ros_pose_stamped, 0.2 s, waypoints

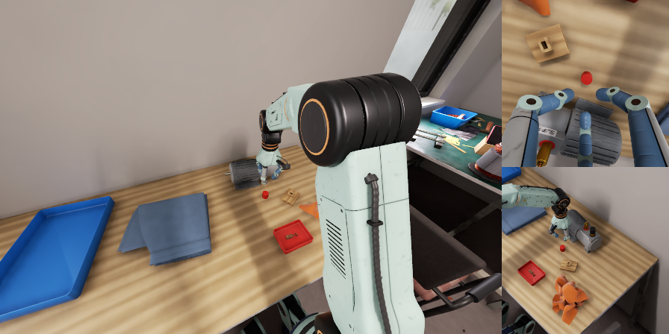R 443 -177 122, 0 0 -100, 43 90 0, 37, tips 0 -27 146, 23 13 147, -23 13 146. Base. Head -34 40. Camera 54 163 608, 64 -42 -64, -55 -83 0
pose: {position: {x: 0.4431, y: -0.1770, z: 0.1224}, orientation: {x: 0.222, y: 0.975, z: 0.001, w: 0.001}}
gripper: {position: 0.0374}
thumb: {thumb_x: 0.0000, thumb_y: -0.0270, thumb_z: 0.1461}
index: {index_x: 0.0231, index_y: 0.0130, index_z: 0.1465}
middle: {middle_x: -0.0231, middle_y: 0.0132, middle_z: 0.1464}
base: {forward: 0.0000, left: 0.0000, turn_left: 0.000}
head: {pan: -0.586, tilt: 0.699}

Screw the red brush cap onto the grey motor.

pose: {position: {x: 0.4402, y: -0.1749, z: 0.0894}, orientation: {x: 0.093, y: 0.996, z: 0.002, w: 0.000}}
gripper: {position: 0.0378}
thumb: {thumb_x: 0.0000, thumb_y: -0.0271, thumb_z: 0.1461}
index: {index_x: 0.0236, index_y: 0.0134, index_z: 0.1462}
middle: {middle_x: -0.0232, middle_y: 0.0133, middle_z: 0.1464}
base: {forward: 0.0000, left: 0.0001, turn_left: 0.000}
